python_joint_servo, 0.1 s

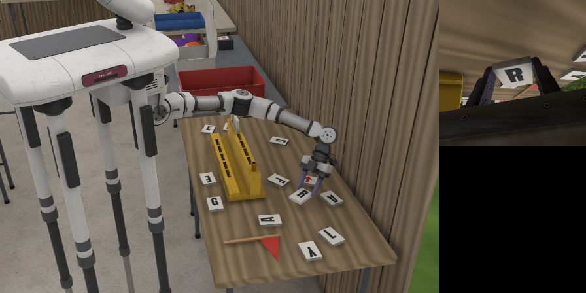R joints 7 81 98 60 65 88 -70, 641 -401 67, -50 -4 -86, 9 -100 0, 55. Torso joints 677. Base. Camera -525 -1329 1120, 54 67 -51, 77 -63 -2
arm.servo_j([0.122, 1.411, 1.713, 1.046, 1.137, 1.541, -1.221])
arm.gripper.move(0.055)
torso.move(0.677)
base.move(0.000, 0.000, 0.000)

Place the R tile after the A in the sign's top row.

arm.servo_j([0.115, 1.433, 1.701, 1.063, 1.123, 1.560, -1.237])
arm.gripper.move(0.045)
